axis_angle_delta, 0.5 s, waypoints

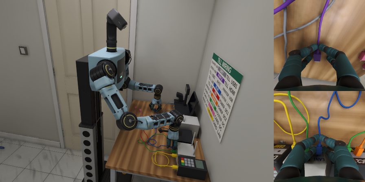R 486 -156 48, 1 -1 -100, -6 100 -1, 0, tips 19 -4 131, 19 5 131, -19 13 131, -19 -14 130. L 356 320 18, -4 12 -99, -95 -30 0, 0, tips 19 4 129, 19 -11 129, -19 -29 131, -19 28 131. Base. Camera 367 -1021 798, -13 90 -41, 98 17 6

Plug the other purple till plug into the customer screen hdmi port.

right position: 0.7 0.0 0.2; rotation: 0.23 -0.97 -0.02 0.6; thumb: 0.0 3.0 -2.2; index: 0.0 -4.0 -3.3; middle: 0.0 -4.1 -3.0; ring: 0.0 4.0 -2.9
left position: 0.1 0.1 -0.2; rotation: -0.94 -0.27 -0.22 6.9; gripper: 0.0; thumb: 0.0 -0.4 -0.2; index: 0.0 0.7 -0.2; middle: 0.0 0.0 0.0; ring: 0.0 0.0 0.0
base: 0.0 0.0 0.0
